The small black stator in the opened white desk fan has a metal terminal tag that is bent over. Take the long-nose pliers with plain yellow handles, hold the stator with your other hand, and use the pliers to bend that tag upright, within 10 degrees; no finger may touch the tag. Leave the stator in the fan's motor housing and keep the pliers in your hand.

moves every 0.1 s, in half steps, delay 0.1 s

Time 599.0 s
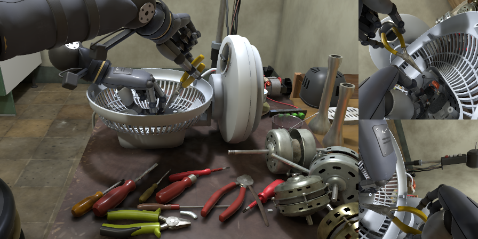C527 R511556417564575517490486598030t514514624i515574625m506545562r490543556l478541551e430523330 L490587423539592505408539500000t514460623i523452625m506442625r490459560l478460554e430511487

R503474501 L497506503
R502466499 L497492503
R499458498 L499474503
R494454496 L501454502t501497499
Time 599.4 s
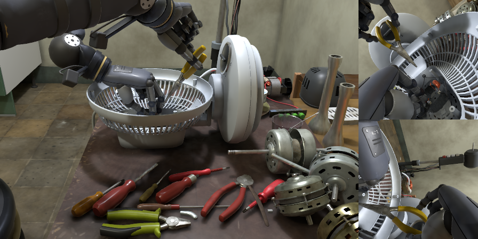C527 R512549417564575517490486598030t514514624i515574625m506545562r490543556l478541551e430519330 L490585423537593505407537500000t514460623i523452625m506448624r490459560l478460554e429509488

R492450492 L500440500t501496499m500501499r499499499
R492452492e500468489 L502434499t501502502i501498501m501500502r500501506l500501505
R496470495t503524496 L500456500t501500502m501501502r500501506
Lt501499501
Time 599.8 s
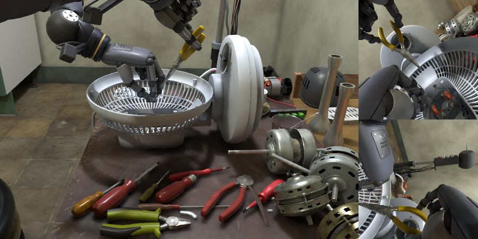C527 R510539416564575517490485598030t514514625i515574625m506545562r490543556l478541551e430514328 L490573423537593505407537500000t515461624i524450626m507449625r490460565l478461558e428501490

R500502500 L500500500t500496501m500501500
Lt501496499i499502499m499502499
Lt501492497i499504498m499504497r500500498l501500498
Lt501493497m499504498r500500497
